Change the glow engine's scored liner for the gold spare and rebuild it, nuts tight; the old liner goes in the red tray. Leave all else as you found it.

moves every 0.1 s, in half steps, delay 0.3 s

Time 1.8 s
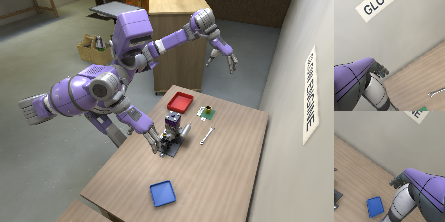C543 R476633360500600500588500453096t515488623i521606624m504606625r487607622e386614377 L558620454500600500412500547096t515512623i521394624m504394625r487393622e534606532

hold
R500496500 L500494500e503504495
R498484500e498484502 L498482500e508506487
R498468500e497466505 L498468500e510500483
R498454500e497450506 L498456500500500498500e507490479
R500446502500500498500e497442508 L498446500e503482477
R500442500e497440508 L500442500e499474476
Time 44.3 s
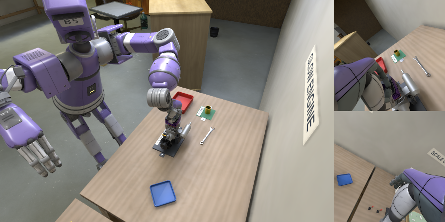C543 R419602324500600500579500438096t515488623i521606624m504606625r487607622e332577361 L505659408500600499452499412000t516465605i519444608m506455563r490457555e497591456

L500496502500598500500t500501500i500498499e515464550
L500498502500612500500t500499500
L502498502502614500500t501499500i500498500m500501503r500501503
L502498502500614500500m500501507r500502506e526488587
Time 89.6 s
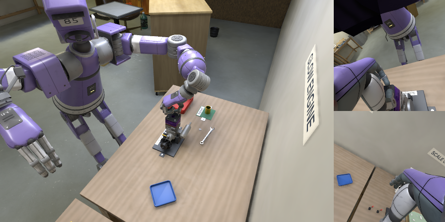C543 R419602324500600500579500438096t515488623i521606624m504606625r487607622e332576362 L501659419500600500600500497000t517464606i518442608m506457574r490460566e509608484

L500500500500468500500t501495496i501506496m500500497r500500497
L504500499500436500500t501491495i501508495e506496558
L504500501500406500500m500500497r500500497
L504500501500390500500i502509496m500500497r500500497e498488603
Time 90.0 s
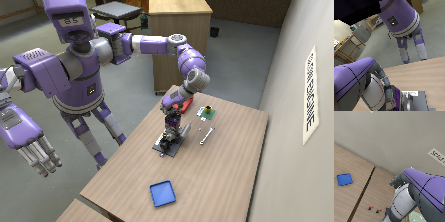C543 R419602324500600500579500438096t515488623i521606624m504606625r487607622e332576362 L501659419501600500600499510000t517464605i519443608m506457573r490460565e510608488

L504500501498388500500m500500497
L505500503498394500500m500500497r500500497
L503502504498400500500i501509495m500500497r500499497e487476564
L503502504500410502500
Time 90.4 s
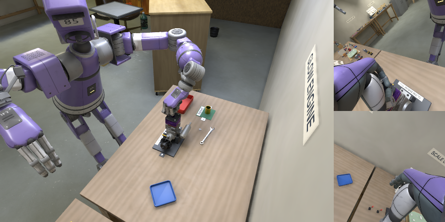C543 R419602324500600500579500438096t515488623i521606624m504606625r487607622e332577362 L502658419501600501560499580000t518464605i519443608m507457568r490460560e509605506

L501502504500416502500m500500497r500499498
L501502504500416500500
L501502504500418498500
L501502504500414500500m500499498r500499499
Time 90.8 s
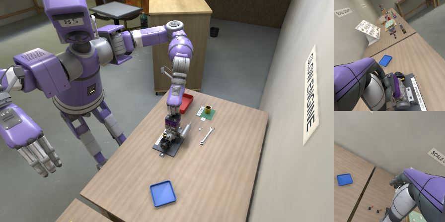C543 R419602324500600500579500438096t515488623i521606624m504606625r487607622e332577362 L502658419500600501506499600000t517464605i518444608m507457566r490459558e507601516

L500502502500408500500
L500502502500398500500
L500502502500392498500e513488414
L498502502502388498500
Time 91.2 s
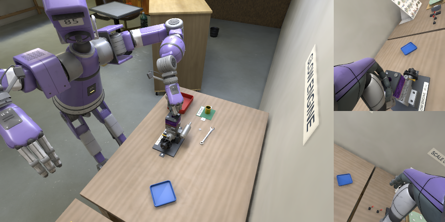C543 R419602324500600500579500438096t515488623i521606624m504606625r487607622e332577362 L502658420499600500447499585000t517464605i518444608m507456563r490458556e507599514

L498502502502386500500e500490383
L498502500502384500500e492486382
L498504500502388500500e476456386
Re500500500 L498504500504388499500e463434394
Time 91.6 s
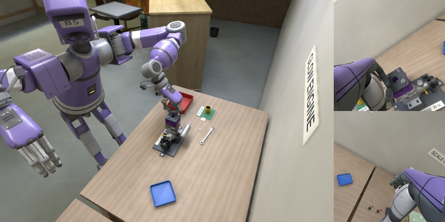C543 R419602324500600500579500438096t515488623i521606624m504606625r487607622e332577362 L502658420499600499402499521000t517464605i519444608m507456563r490458556e509597494

L498502500504384499500t502492498m500499500r500499500e457436405
L500502500504384499500e457450421
L500500500502398500500e461464435
L502500500502440500500
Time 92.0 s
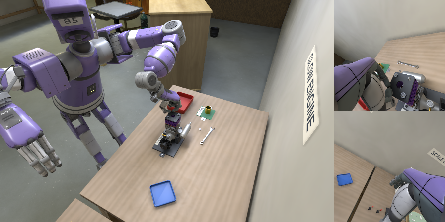C543 R419602324500600500579500438096t515488623i521606624m504606625r487607622e332576362 L501659420499600499418499443000t517464605i519444608m507455562r490457556e503586473

hold
hold
L502502500t502493498
L502502500500502500500t501497499i501503498
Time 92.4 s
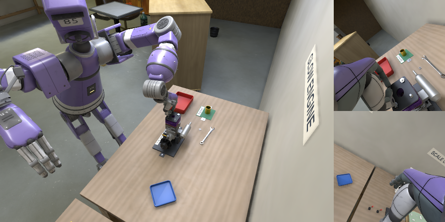C543 R419602324500600500579500438096t515488623i521606624m504606625r487607622e332576362 L501658420500600499453499412000t517464605i519444608m507455562r490457556e498582465

L502500500500512500500t500501500i500499500
L502500500500528502500
L502498500502562502500t500502500i499498500e501480522
L502496500502594500500t500503500i499498500
L502496502500612500500t500503500i500498499
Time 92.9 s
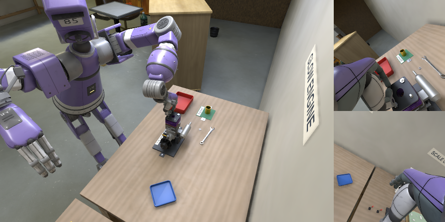C543 R419602324500600500579500438096t515488623i521606624m504606625r487607622e332576362 L501658420501600499448499415001t517465605i519443608m507455563r490457556e498581466

L502498502500612500500t500501501i499497500m500501503r500501503e516482576
L502500502500612500500t501499501i500497500m500502507r500501505
L502500500500614500500i500498500m500502507r500501505e529520611
L502500500500614500500m500501507r500501505
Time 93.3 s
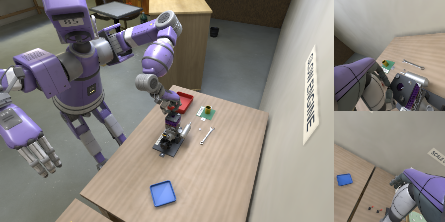C543 R419602324500600500579500438096t515488623i521606624m504606625r487607622e332577362 L501658420499600500406499467005t517468605i518441608m507455563r490457556e500577477

L504502499500614500500m500500505r500501504e523554628
L504500499498606502500r500501504
L504500499498602502500
L504500499498590500500e492510558
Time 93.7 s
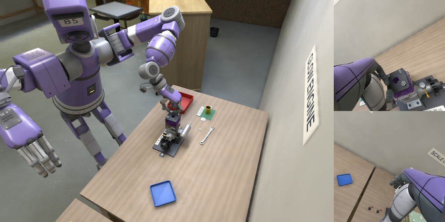C543 R419602324500600500579500438096t515488623i521606624m504606625r487607622e332576362 L502658420500600501412500547004t518467606i518439608m507457571r490459563e505583500

L504500497500580500500
L504500497500574500500m500500501
L503498495498572502500e508536511
L504500497500572500500e515562504
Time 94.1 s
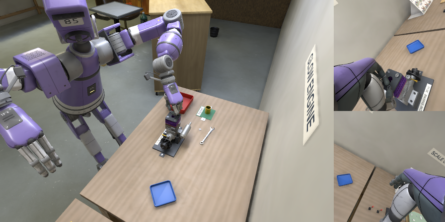C543 R419602324500600500579500438096t515488623i521606624m504606625r487607622e332577362 L502658420500600501463499593004t518467606i518438608m507457573r490459566e505587514

Re500500500 L502502500500572500500e515570494
L500504500500582500500e517572476
L497498496498596500500
L495500497500612500500
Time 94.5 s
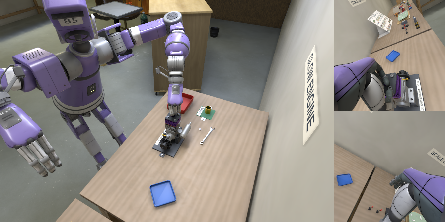C543 R419602324500600500579500438096t515488623i521606624m504606625r487607622e332577362 L503658419500600501515499599004t518467606i518438608m507457574r490459566e507597515

L497498496500616500500
L498504498500618500500e504510397
L496506499500616500500
L496504499500594500500
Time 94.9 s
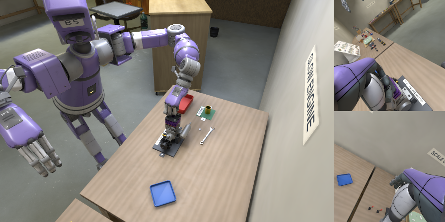C543 R419602324500600500579500438096t515488623i521606624m504606625r487607622e332577362 L502658419501600500576499566004t518467606i518438608m507457574r490459566e510606501

L498504498502550500500
L500500500
hold
hold
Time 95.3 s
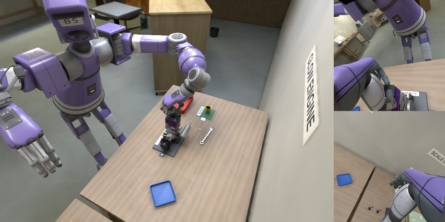C543 R419602324500600500579500438096t515488623i521606624m504606625r487607622e332576362 L501658419499600499600501499004t518467606i518438608m507457574r490459566e509608484

L500502500500498498500t500496501i501505500
hold
L498500500502498498500i500505500
L498500500502494500500t500502499i500501499
